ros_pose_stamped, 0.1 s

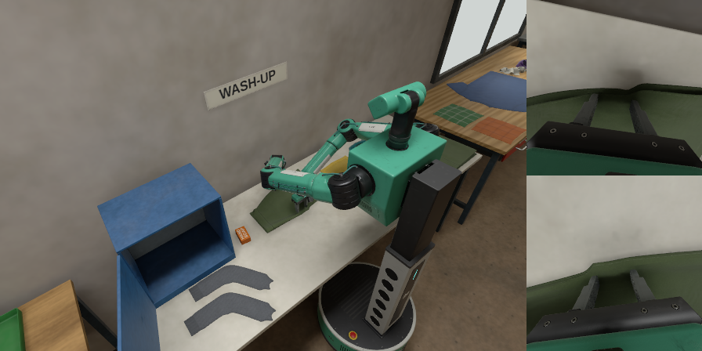R 468 114 17, 0 1 -100, -1 100 1, 54. L 696 106 16, 0 0 -100, 0 -100 0, 56. Base. Camera -445 911 1326, 64 -40 -65, -58 -81 -8
right_pose: {position: {x: 0.4677, y: 0.1145, z: 0.0171}, orientation: {x: 0.006, y: -1.000, z: -0.003, w: 0.001}}
right_gripper: {position: 0.0542}
left_pose: {position: {x: 0.6956, y: 0.1059, z: 0.0164}, orientation: {x: -1.000, y: -0.001, z: -0.001, w: 0.000}}
left_gripper: {position: 0.0557}
base: {forward: 0.0000, left: 0.0000, turn_left: 0.000}

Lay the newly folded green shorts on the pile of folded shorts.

right_pose: {position: {x: 0.4677, y: 0.1140, z: 0.0143}, orientation: {x: 0.006, y: -1.000, z: -0.006, w: 0.001}}
right_gripper: {position: 0.0521}
left_pose: {position: {x: 0.6953, y: 0.1064, z: 0.0134}, orientation: {x: -1.000, y: -0.001, z: 0.000, w: 0.000}}
left_gripper: {position: 0.0497}
base: {forward: 0.0003, left: -0.0001, turn_left: 0.000}
